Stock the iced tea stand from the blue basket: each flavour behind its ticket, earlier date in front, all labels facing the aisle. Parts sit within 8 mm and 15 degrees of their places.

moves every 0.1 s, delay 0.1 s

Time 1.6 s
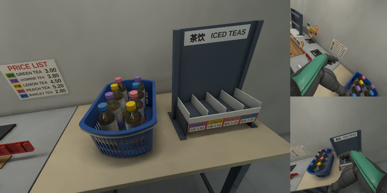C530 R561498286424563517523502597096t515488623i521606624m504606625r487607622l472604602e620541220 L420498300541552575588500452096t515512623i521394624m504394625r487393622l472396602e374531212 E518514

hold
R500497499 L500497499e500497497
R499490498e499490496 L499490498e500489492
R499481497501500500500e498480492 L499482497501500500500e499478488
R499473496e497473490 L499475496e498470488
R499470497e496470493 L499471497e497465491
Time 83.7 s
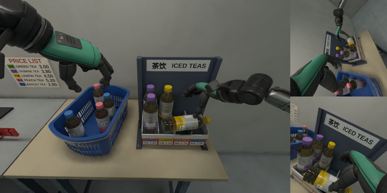C535 R544581349470594519484476596088t515495625i521598625m504599625r488599622l473598606e620550254 L466540318483592535410500456045t515483624i523423625m506423625r490460566l478461559e380515252 E500528

hold
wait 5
R500500500
hold
hold
R499506500
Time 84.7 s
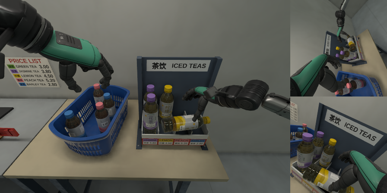C535 R544584350470594519484476596088t515495625i521598625m504599625r488599622l473598606e620551253 L466540318483592535410500456045t515483624i523423625m506423625r490460566l478461559e380515252 E500528

R498513499
R497521497
R497527496
R497528497500501500500e499505499
R498526498
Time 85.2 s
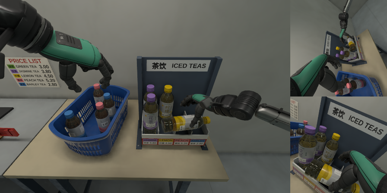C535 R543593348470594518484476596088t515495625i521598625m504599625r488599622l473598606e620553253 L466540318483592535410500456045t515483624i523423625m506423625r490460566l478461559e380515252 E500528

R499521499
R500519499t500501499i500497500m500497500r500497500l500497501
R500514500t500504499i500495500m500495500r500495500
R500510500t500504500
R500505500t500504500m500498500
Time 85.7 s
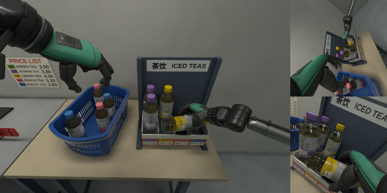C535 R542603348470594519484476596082t515498624i521594625m504595625r488595622l473592608e619556253 L466540318483592535410500456045t515483624i523423625m506423625r490460566l478461559e380515252 E500528

Rt500502500m500499500
hold
Rt500505500i500494500m500494500r500495500l499494501
Rt500510500i500488500m500489500r500489500l499489501
Rt500513500i500487500m500488500r500488500l499489500
Rt500512500i500488500m500488500r500488500l499505498
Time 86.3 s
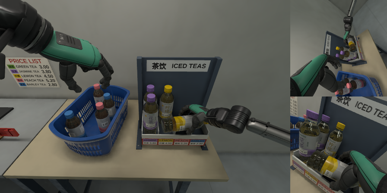C535 R542604348471594519484476596069t515504624i521588625m504589625r488589622l473585610e619557253 L466540318483592535410500456045t515483624i523423625m506423625r490460566l478461559e380515252 E500528

Rt500499500i500501500m500488500r500488500
Rt500505500i500497500m500499500r500496500l500503500
Rt501521498i500491499m500498499
Rt502537494i500483498m500496498r500498499
Rt502540492i500482497m500493498r500496499l500498500
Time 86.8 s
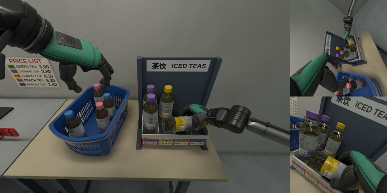C535 R542604348471594519484476596059t516507624i521582625m504581625r487579622l472586609e619557253 L466540318483592535410500456045t515483624i523423625m506423625r490460566l478461559e380515252 E500528

Rt502539491i499479497m500489498l500498500
hold
Rt501537491l500498500
Ri500478496
R500498500
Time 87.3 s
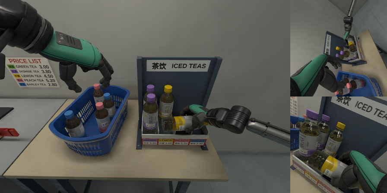C535 R543604348471594519484476596055t516511624i520582625m504581625r487580622l473582609e619557253 L466540318483592535410500456045t515483624i523423625m506423625r490460566l478461559e380515252 E500528

R500495500l500498500
R500489499
R500483496
R499477492
R499471487l500498500
R498467484500499499500
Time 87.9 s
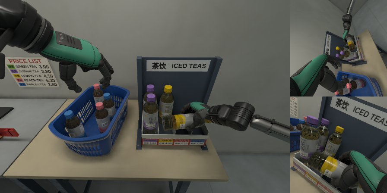C535 R542599347471594519484476596055t515511624i521582625m504581625r487580622l473581609e620555252 L466540318483592535410500456045t515483624i523423625m506423625r490460566l478461559e380515251 E500528

R496468481500498497500
R492474479500497493500
R487478480500496490500
R482484482501495487500
R478490485501494483500
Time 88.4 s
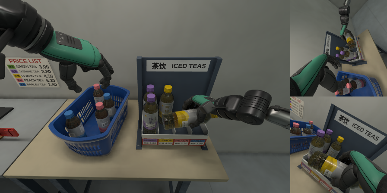C535 R540585338478596518479477595055t515511625i521582625m504580625r487579621l473580609e622550250 L466540318483592535410500456045t515483624i523423625m506423625r490460566l478461559e380515252 E500528

R475495487502492480500
R473497489503491479500e480506534
R473499489505491479500t500537491r501495500l500498500e477504534
R473499488506491479500
R472500488507490479500
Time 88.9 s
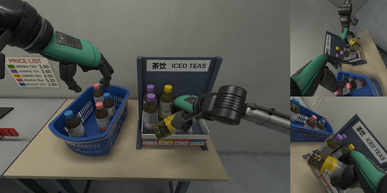C535 R528583331509597523460482590055t516511625i521582625m504580625r487579621l473580609e613553265 L466540318483592535410500456045t515483624i523423625m506423625r490460566l478461559e380515252 E500528

R472500488508490479500
R473500488508490480500
R473500490509489480500
R474501492510489480500
R474501494512489481500
